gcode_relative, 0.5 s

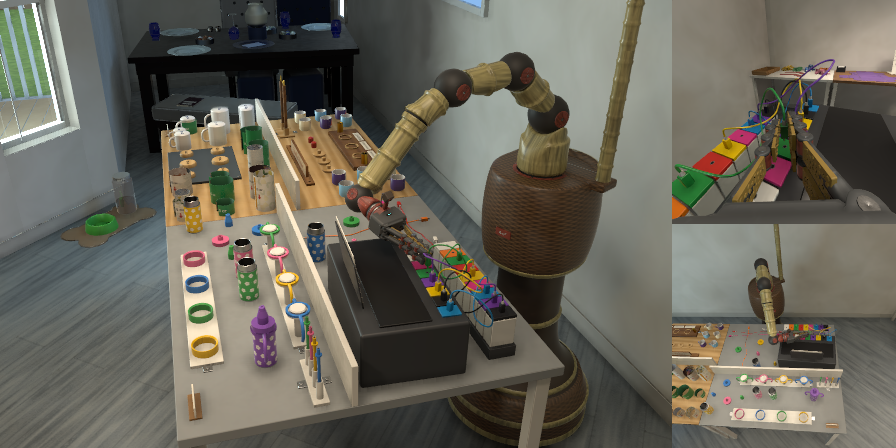R 721 128 219, 3 98 -21, 100 -3 1, 11. Base. Camera 1840 1162 1102, -55 -69 -47, -78 63 -1

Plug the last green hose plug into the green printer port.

G91 G1 X0.0 Y0.3 Z-6.9 A0.0 B0.0 C0.0 S0.4
